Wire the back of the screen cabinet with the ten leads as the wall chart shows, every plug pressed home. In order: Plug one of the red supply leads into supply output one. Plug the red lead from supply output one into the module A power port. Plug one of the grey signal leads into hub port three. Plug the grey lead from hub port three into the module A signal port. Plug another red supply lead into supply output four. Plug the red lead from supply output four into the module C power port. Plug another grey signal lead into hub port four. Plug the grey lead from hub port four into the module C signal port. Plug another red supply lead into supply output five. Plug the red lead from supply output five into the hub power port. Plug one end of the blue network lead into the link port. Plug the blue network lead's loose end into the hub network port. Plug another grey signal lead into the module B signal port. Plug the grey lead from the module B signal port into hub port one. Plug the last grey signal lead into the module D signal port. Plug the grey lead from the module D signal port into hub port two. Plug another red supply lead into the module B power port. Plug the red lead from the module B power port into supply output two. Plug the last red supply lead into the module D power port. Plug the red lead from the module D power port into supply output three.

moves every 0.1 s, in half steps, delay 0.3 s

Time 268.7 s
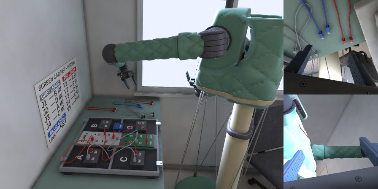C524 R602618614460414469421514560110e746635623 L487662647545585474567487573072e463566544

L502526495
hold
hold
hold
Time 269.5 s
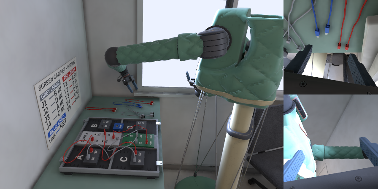C524 R602618614460414469421514560110e746635623 L490670647550582472548500588072e465572547

L529572462492496482500
L527562467493496486500
L518546479495498491500
L512536487
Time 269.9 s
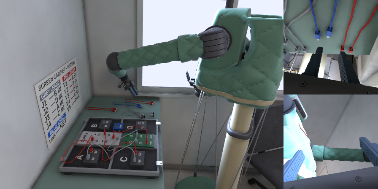C524 R602618614460414469421514560110e746635623 L494681642558576469547500588032e467581546

L508532493
L507528495
L505516496
Le506502511
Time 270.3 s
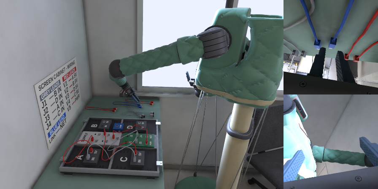C524 R602618614460414469421514560110e746635623 L498692638564570468545500589021e470591546

hold
hold
L501498497500500500478
hold
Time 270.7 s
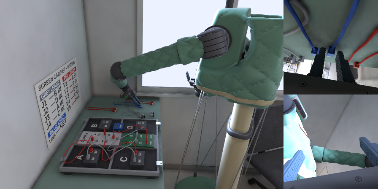C524 R602618614460414469421514560110e746635623 L499697637564570467545500589021e472593546

hold
hold
hold
hold
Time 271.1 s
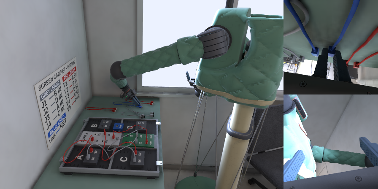C524 R602618614460414469421514560110e746635623 L499696637564570467545500589012e472593547

L501476496
L501450496
L499422498e479458488
L500410494504500499500e475450483
L491404474516508499500
L483414445533516497500
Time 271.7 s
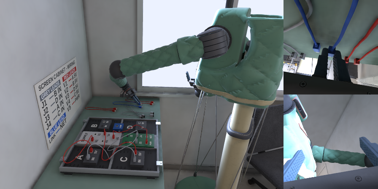C524 R601618614460414469421515560110e746635623 L499692637564570468545500589012e470590545

L476434417549522496500
L470444400561526498500e462476335
L467452393566526500500e474480323
L466452395567526504500e489484315
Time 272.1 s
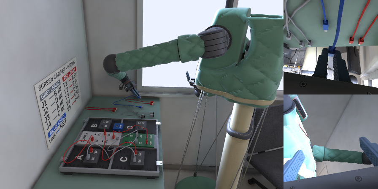C524 R602618614460414469421515560110e746635623 L497675632562573472550490586012e462579533

L466456395565524509500e504490317
L464460392564522514500e518490309
L463464388563520518500
L461470387560518521500
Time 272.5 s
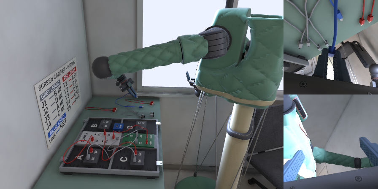C524 R601617613460414468421514560110e746635623 L490664612559581496565456562012e457574496

L461478389555516525500e561492322
L460484385553512530500e572484329
L460492385549510536500e581482338
L458500385545508539500e588480351
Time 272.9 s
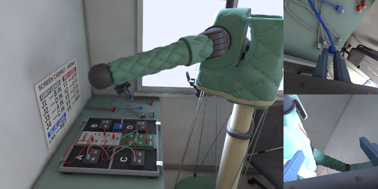C524 R602618613460414468421514560110e746635623 L483657590550583525578445529012e463572456

L458506385540508543500e589474367
L458506385535506545500
L460506391527506548500
L463512399523504547500
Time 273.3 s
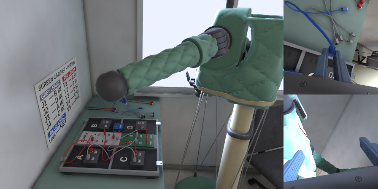C524 R601617613460414468421514560110e746635623 L474656565532580551591460505012e480568422

L476528432514502533500
L488546464507500519500
L495560491
L499566498
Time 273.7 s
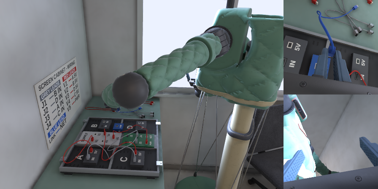C524 R601617613460414468421514560110e746635623 L465658543510574567600492495012e498562400

L503560501
L504550499
L506528500
hold
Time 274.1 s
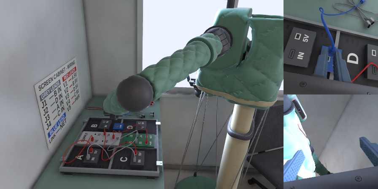C524 R601618613460414468422514560110e745636624 L463668538504572569600500495012e499565400

hold
hold
hold
hold
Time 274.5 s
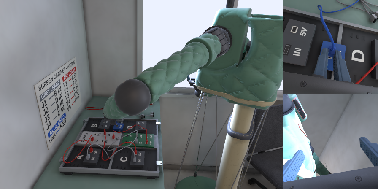C524 R601617613460414468421514560110e746635623 L463677538504573569600500495012e498568402

L501496502
L501496504e492496507
hold
hold
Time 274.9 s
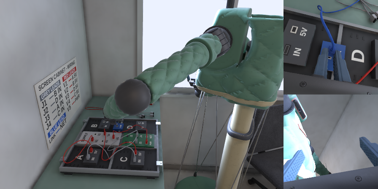C524 R601618613460414468421514560110e745635623 L463677538504573569600500495012e497568402

hold
L508506504485502501500
L508516504471502502500
L504516505473500503500
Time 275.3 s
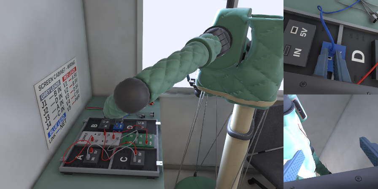C524 R601618613460414469421514560110e745635623 L463677538504573569600500495012e497567402

L501512502
L501506504
L503500509503500501500
L505500507513500500500
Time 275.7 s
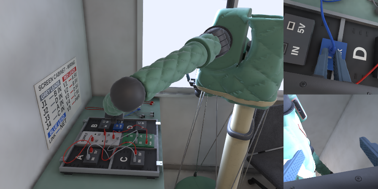C524 R601618613460414469421515560110e745635623 L464680539503582557600500494012e493568406

L506502504523500498500
L506504498527500497500
L502506495523500498500
L502508493515500499500
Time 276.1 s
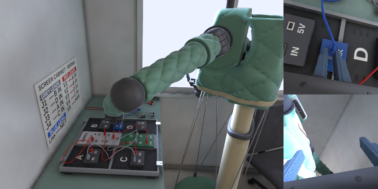C524 R601617613460414468421514560110e745635623 L464681539503579561600500494012e493568406

L502508493
L503508497498500501500
L504510499494500502500
L504512501
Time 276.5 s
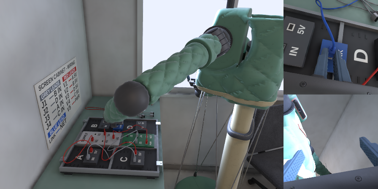C524 R601618613460414469422514560110e745635623 L464682539504569572600500494012e496570403

L503512501496500499500
L503512501
L503512501
hold
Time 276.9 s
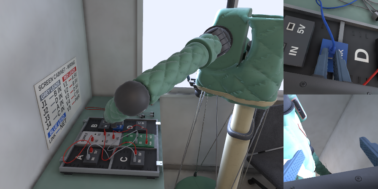C524 R601618613460414469421514560110e745636623 L464683539503570571600501494012e496571404

L504510499
L504504499
L504502499
L504500499
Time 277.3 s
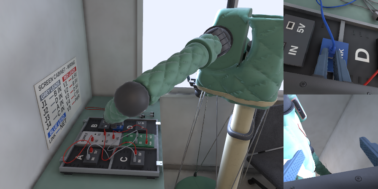C524 R601618613460414468421514560110e745636623 L464683539504570571600500494012e496571404

hold
hold
L504500499498500501510
hold
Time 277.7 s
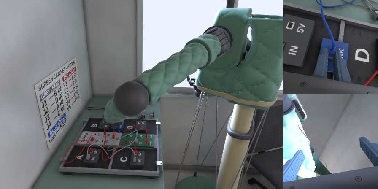C524 R601618613460414469422514560110e745636623 L464683539504571571600500494012e496571404

hold
hold
hold
hold
hold
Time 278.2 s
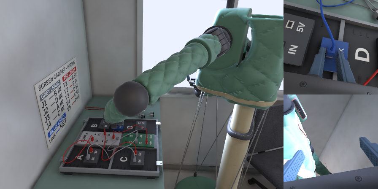C524 R601618613460414468421514560110e745635623 L464684538504571571600500494022e496571404

hold
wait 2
L504480486
L502464470
L501450455
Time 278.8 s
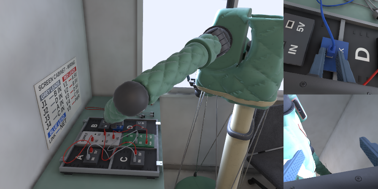C524 R601617613460414468421514560110e746635623 L464684538504571570600500494022e496571404

L500444451
L499436449
L499428454499500498500
L506426475500494489500
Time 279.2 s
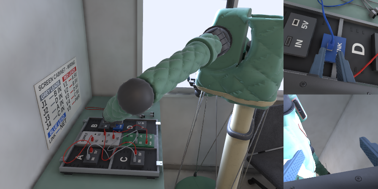C524 R601618613460414468421514560110e746635623 L464677531504571570600500495022e500566399

L509426497500484477500
L519444536498472458500
L524464568497462444500e467512526
L526478586495458438500
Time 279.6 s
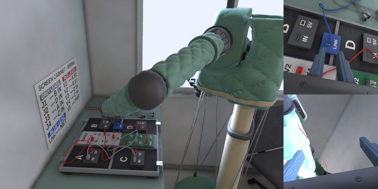C524 R601617613460414468422514560110e745635623 L464663524505571570600495498022e508557391

L526478588493458439500
L530480585489460438500
L530480585487460439500
L528484586485458438500
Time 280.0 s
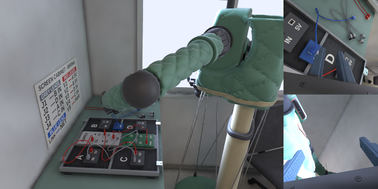C524 R601618613460414469421515560110e745636623 L468656537513569571588459524022e504558394

L528488586483458438540e442520565
L528492586481458439540e441518569
L527494584480460441540e444516570
L529500583475458441539e442514577
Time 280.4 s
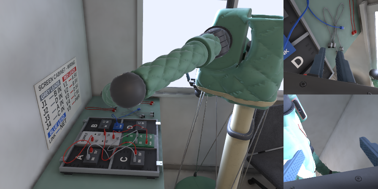C524 R601618613460414469421514560110e746636623 L472653552522568570558433547022e494563404

L526504582474458443500e444512581
L526508580470458445500e445510585
L528510579468458445500e446508589
L526510580469458447500e448504594
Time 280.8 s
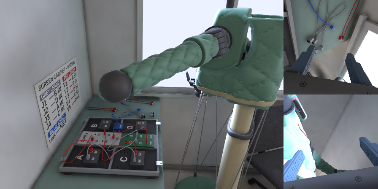C524 R601618613460414469421514560110e746635623 L478653571532567567503429570065e482566419

L525516578467458448500
L524514576466458450500
L526516574464456451500
L522516569465458455500e462492598
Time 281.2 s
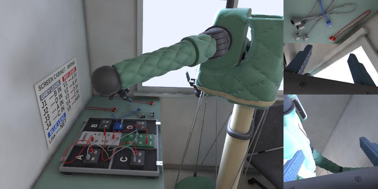C524 R601618613460414469421515560110e746635623 L482656588539568563457453577071e471567436

L520522557468464462500e469492587
L514530540479478478500e482510563
L508540516e495524534
L503528501
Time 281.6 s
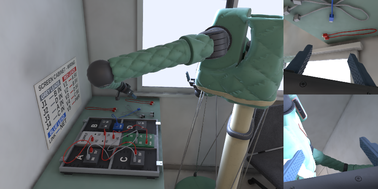C524 R601618613460414469421514560110e746635623 L487660602544568558426491566071e463567455

hold
hold
L502498499
hold
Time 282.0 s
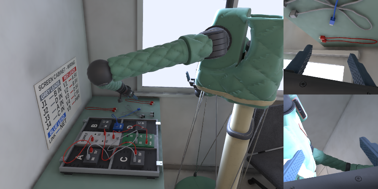C524 R601618614460414469421514560110e746635623 L488666606545569556421501562071e460569464

hold
hold
L500498500
hold
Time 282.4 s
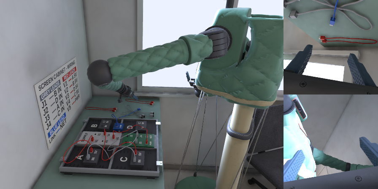C524 R601618613460414469421514560110e746635623 L488666606545569557421500562071e460569464

hold
hold
L512516509498500501460
L524540519498500501460
L534568531496500501460
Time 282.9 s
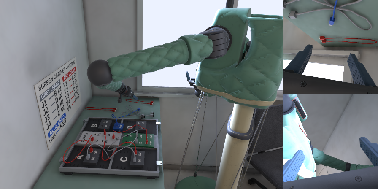C524 R601618613460414469421514560110e746635623 L487667606545569557421500562071e460569464

L540584537497502503461e494542574
L543584538497502503500
L536572532497502503500
L526556521
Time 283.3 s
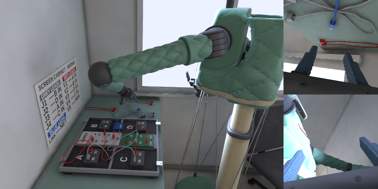C524 R601618613460414469421514560110e746635623 L491674609545570556422501562041e460573470

L517542513
L508536506501498502500
L506530504
L503518501
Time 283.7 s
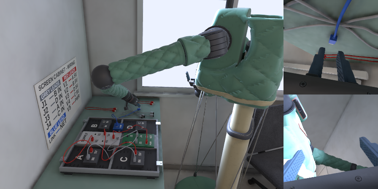C524 R601618614460414469421515560110e746635623 L498690616545572553423501563024e459581482

hold
hold
hold
hold
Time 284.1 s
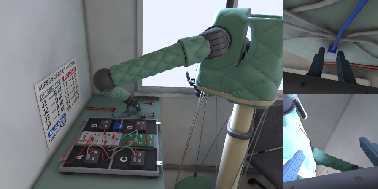C524 R601618613460414469421514560110e746635623 L499696618544572554422501563024e460586485

hold
L501496497
hold
L501496497
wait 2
